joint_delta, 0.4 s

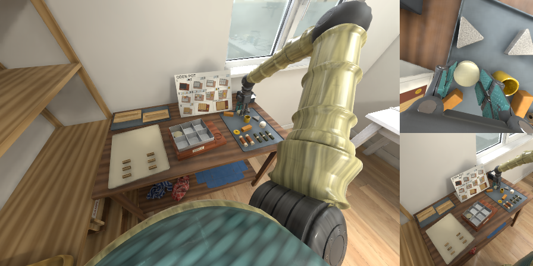R joints 142 50 -13 85 -38 -46 88, 648 -754 44, 0 0 -100, -97 25 0, 52. Torso joints 581. Head -33 46. Camera 119 -47 651, 59 -38 -72, -54 -84 0

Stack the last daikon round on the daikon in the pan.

R579463477538506461516497 E501500
